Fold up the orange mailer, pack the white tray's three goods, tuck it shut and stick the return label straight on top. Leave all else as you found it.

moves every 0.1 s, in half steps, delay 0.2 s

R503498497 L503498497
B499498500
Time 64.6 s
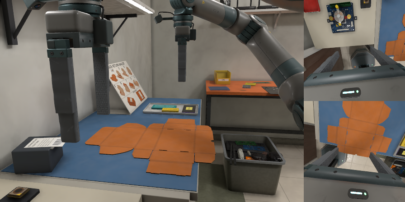C513 R524530465500600500515500599128e598487500 L470532347500600500515500599128e517480278

B497492500
B495483499
B492474499
B489466498
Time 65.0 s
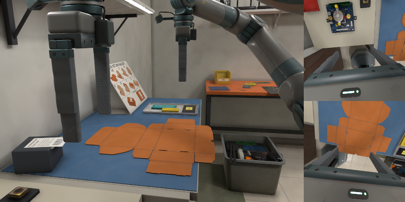C513 R525530466500600500515500599128e598487501 L471532348500600500515500599128e518480279

B486459498
B484453498
B483448498
B481443497
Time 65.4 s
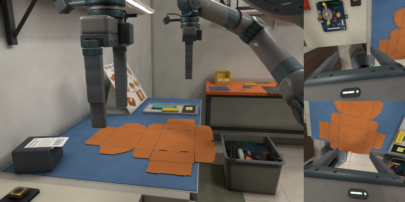C513 R533530482500600500516500599128e606487514 L478532364500600500516500599128e524480293

B480439497
B479436497
B478434496
R501498499 B478434496
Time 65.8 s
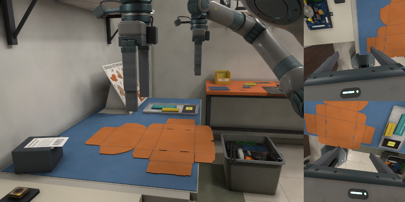C513 R547530507500600500516500599128e619487537 L491532390500600500516500599128e536480316

B479435497
L500500497 B479436497
B480439497
B481443497
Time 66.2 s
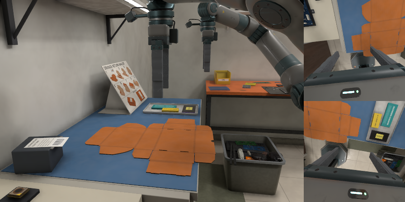C513 R562530535500600500517500598128e634487564 L505532418500600500517500598128e549480344

L502498496 B483448497
B485451497
B488458499
B491466499
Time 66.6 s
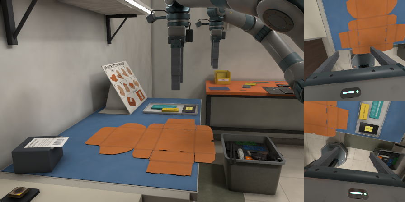C513 R577528556500600501518499598128e648487587 L518531440500600501518499598128e561480369

B493475499
B495484500
B497493500
hold
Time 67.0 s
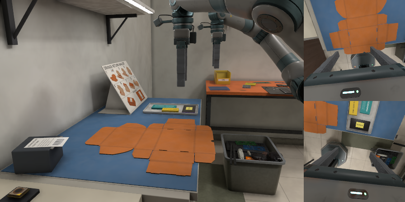C513 R582530572500600499519501598128e656487602 L523532456500600499519501598128e568480384

hold
hold
hold
hold
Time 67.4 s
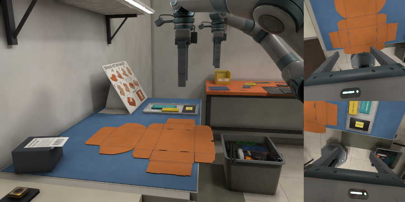C513 R583530572500600500519500598128e657487604 L524532456500600500519500598128e569480385

hold
hold
hold
hold
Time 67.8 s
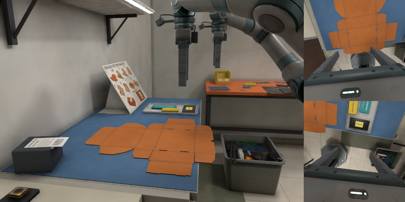C513 R583530572500600500519500598128e658487604 L524532457500600500519500598128e569480386

hold
R501500499e497496503 Le494496500
Re497492506 Le493492498
Re497486508 L503500497e492486497
Re497484508 Le490484495
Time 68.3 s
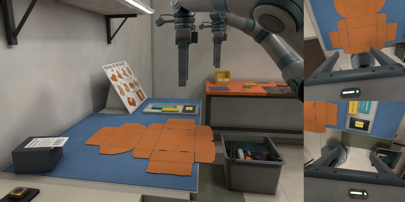C513 R583530572500600500519500598128e658487604 L524532457500600500519500598128e569480385

Re498482510 Le489480494
Re497478511 Le489478494
Re498476513 Le488474492
Re498474513 Le486472494
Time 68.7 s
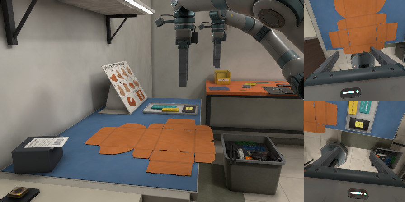C513 R583530572500600500519500598128e658484606 L524532457500600500519500598128e568477384

Re497472514 Le486470494
Re497470514 L501500499e485470492
Re497470514 Le483468494
Re497468514 Le485468495
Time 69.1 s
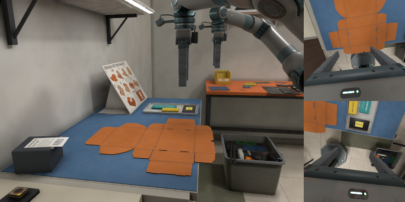C513 R583530572500600500519500598128e658480608 L524532457500600500519500598128e566472383

Re495468513 Le485468495
Re495468513 Le485468495
Re495468513 Le485468495
Re494468511 Le483468497
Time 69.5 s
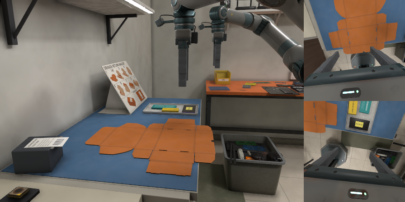C513 R583530572500600500519500598128e658475610 L524532457500600500519500598128e564466381

Re494466511 Le485468498
Re494466511 Le485468498
Re493466510 Le486468499
Re493466510 Le484470501
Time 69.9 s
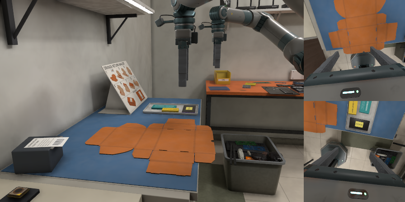C513 R583530572500600500519500598128e657470612 L524532457500600500519500598128e562460380

Re493468507 Le487474501
Re494472505 Le487478501
R503496497e494478505 Le490482501
Re493480504 L503496497e490486501
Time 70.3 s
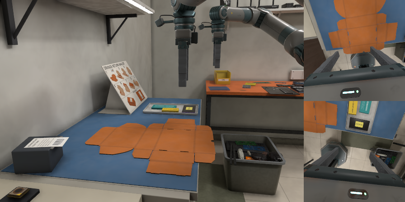C513 R583530572500600500519500598128e657464614 L524532457500600500519500598128e560454380

Le491488503
hold
hold
hold
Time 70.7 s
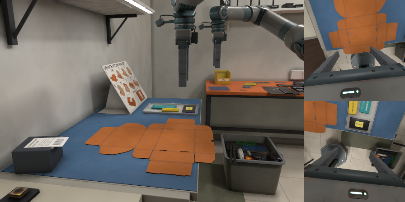C513 R583530572500600500519500598128e657461615 L524532457500600500519500598128e559451379

hold
R484518465500500500496e459506497 L508520488500500500495
R469540431499500501491e422518493 L514544476503500500490
R454558404e393526488 L520566465
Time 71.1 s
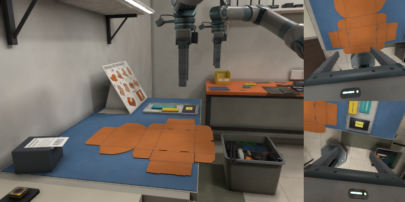C513 R583530572500600500519500598128e657460615 L524532457500600500519500598128e558451379

R449566395497500500496e386520477 L518574461503500500495
R449566392e385506465 L521572461
R450566393497500503496e386498453 L523570463503500500496
R450566393497500503500e384496446 L524570464
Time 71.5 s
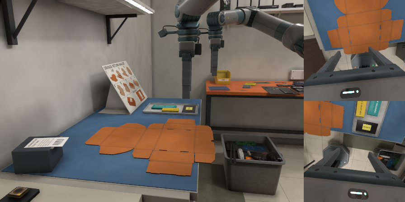C513 R575540558501600499519500598115e642463613 L527543451500600501519499598113e557454375

R450566393497500503496e385500441 L524572464504500499495
R449566392e385504435 L523572463
R449566392496500501496e388510429 L523574463501502499496
R447566393 L522572465501502499500
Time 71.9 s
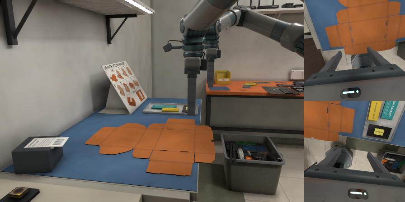C513 R567551540500600499519501598107e624462604 L530555446500600503519497598104e557459369

R449566395497500503495 L520570468503500500497
R450568396497500503500 L518570472503500500500
R451568398e402534419 L515568475e492536488
R457574409e412540420 L515566481e489538494
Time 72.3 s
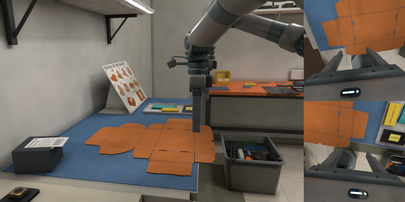C513 R558562523500600497519503598098e605464592 L533567440501600504519496598097e556466363

R463580422497502503497e423546429 L512564486e487546495
R475582447e441552448 L509560492e486550497
R484578468e459552467 L504552496
R492558483499500501500e474540481 L503538497
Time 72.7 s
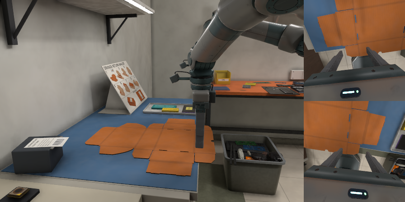C513 R551575508500600497519503598095e590470579 L535579437501600504519496598097e555472361

R497538491 L504522499
R500518497 L503510500
hold
hold
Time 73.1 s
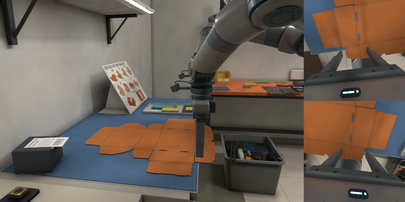C513 R549585505499600496520504598095e585477574 L536585437501600504519496598097e553477361

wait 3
R503498500 L503496500
R506496500
hold
R503496500
L503498500
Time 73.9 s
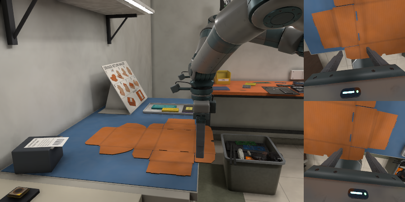C513 R549585505499600496520504598095e585477574 L536585437501600504519496598097e553478361

hold
L503498500
R503502500 L503500500
R503518500 L503516500
R501536501 L503532500
R501544501 L501542501e489544502
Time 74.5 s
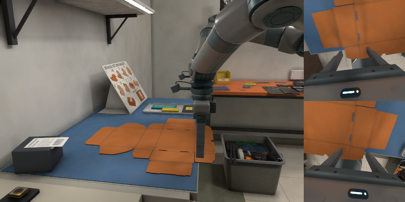C513 R549585505499600496520504598095e585477574 L536585437501600504519496598097e553478361

R500540500 L501540501e490552495
R500526500 L501526501e493544496
hold
hold
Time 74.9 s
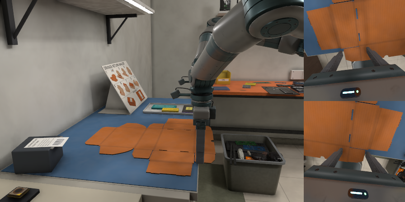C513 R549591505499600496520504598095e583481574 L536591437501600504519496598097e552483361

hold
L503508500503500497500
hold
hold
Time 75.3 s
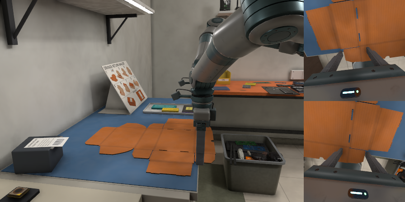C513 R549592505499600497519503598095e582482572 L536592437500600503519497598097e551485361

hold
R502504490 L504502510
R499498482 L506498519
R499492479 L506492521
R499486482500500500500 L506486519501500499497
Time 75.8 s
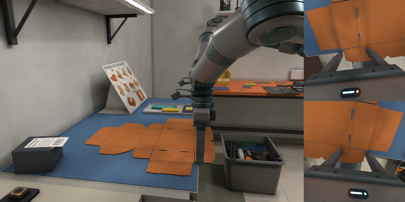C513 R549592505499600497520503598095e582482572 L536592437500600503519497598097e551485362

R501476486503500500500 L505474514499502501500
R501464483506500500500 L507464516496502501500
R499460479507500499500 L506460521494502503500
R498462477 L506464521496500501500
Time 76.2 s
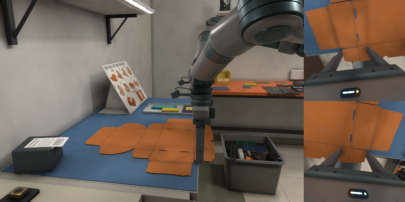C513 R549590504500600500520500598098e581481570 L536590438501600501519499598098e551484363

R502476493489498502500 L503476506510500499500
R505494514470498506495e545518581 L499492484530500494495
R507512529454500510500 L495510472544500492500
R509520530452500510495 L497520470548500490494
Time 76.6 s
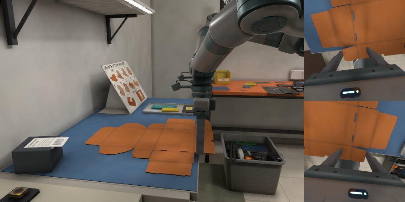C513 R549585502500600501519499598096e581477567 L536585440500600499520501598096e550480366

R505514512457500510500 L500514489543500493500e542552404
R500500492464500509500 L504502510537500493500
R498478477471500507500 L506478524528500495500
R497460473477500505496 L506458527523500495496
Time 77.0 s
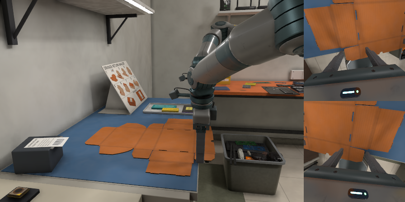C513 R549588506495597475519525595090e592485586 L536588436505597525519474595090e558489346

R496446463 L509446536
R492444447489500502482e489480485 L512444551510500499482
R489456444 L512456554504500499500
R491468446497500500476 L514468556503500500477
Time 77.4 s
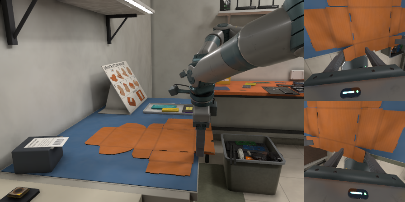C513 R549581502493593465518536592074e597487592 L537581440507593536518464591073e561490341

R491488446 L514488556
R492508447499500501483 L515508551501500499482
R492530450 L512532549e473510547
R493548457500500500491 L511548544500500500492e473520547
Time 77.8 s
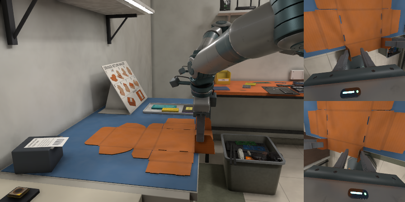C513 R547577493493593464518537591034e592484587 L538577449507593537518463591035e558488346

R496558466 L509556536e476528542
R498552477500500500505 L508550523499500501505e482528530
R503510500506500500500 L503510497496500501500e494500514
R507464529513500499520 L497464473489500502519
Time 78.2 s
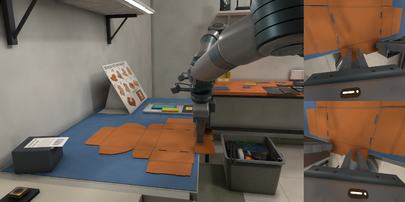C513 R545585486493593464518537591025e587487580 L540585456508593537518463591022e554490354

R506438557523500495500 L484440447477500505500
R497440573530500494511e508434488 L467440435469500507511
R463462572530500494500e495456477 L437462450470500506500
R427484565523500495510e483484470 L408484471477500505511
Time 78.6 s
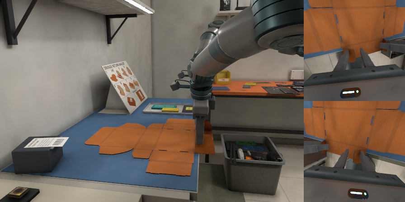C513 R546581491494596471519529594057e586484579 L538580451506595529519470594057e554487355

R400498554517500495500e473506462 L386498489481500504500
R391504550514500498510 L378504498486500502510
R389506548513500499500 L380506503487500504500
R388504547513500499511 L381506501487500504510
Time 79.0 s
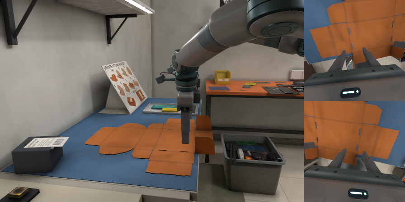C513 R534578501497599484519516597078e585479576 L523578446504599516519483597078e552482360

R388506547513500499500 L380506503488500505500e473522583
R391510544513500499506 L382508503488500505507
R405524539511500500500 L398524502490500504500
R425536531508500500500 L419536501493500504500
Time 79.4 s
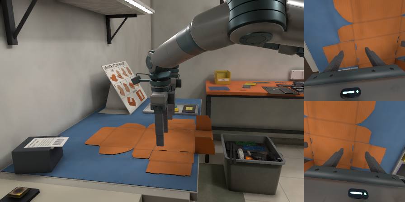C513 R515579509499600491519509598095e579483568 L503579446503600509520490598095e548485371

R451536521 L448538502494500503500
R471526513 L469526502
R487514507503500503500 L484514501
hold
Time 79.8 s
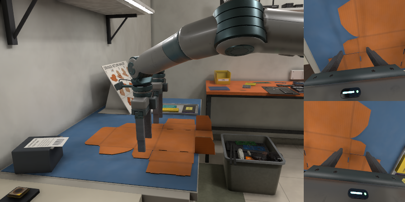C513 R503585514500600495519505598095e574491559 L489585447502600505520495598095e545491383

hold
hold
hold
R500514500 L501514499500498503500
R500528500 L500528497
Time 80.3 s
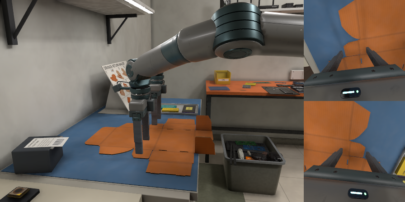C513 R501586514499600496519504598095e573492558 L488586447502600505520495598095e544493385

R500536500 L500536497
R500532500 L500532497
hold
R503508497 L504508502
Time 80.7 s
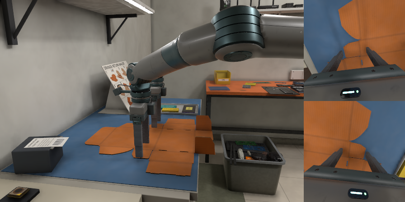C513 R501590514499600496519504598095e573495557 L488590446501600505519495598095e544495385

R500500489 L505502512
R499498482e488506476 L506500519500500500500
R498494480e491498476 L506496521500500500500
R501486486501502499500e492494477 L507488516499500501500
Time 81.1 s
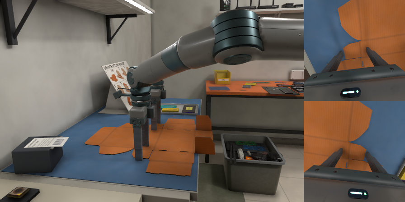C513 R501592514499600496519504598095e572496556 L487592446500600504519496598096e544496385

R501476486504500499500 L507476516496500501500
R501466483507500499500 L508466517494500503500
R499460479507500499500 L508460523493500501500
R499462479504500499500 L508462523496500501500
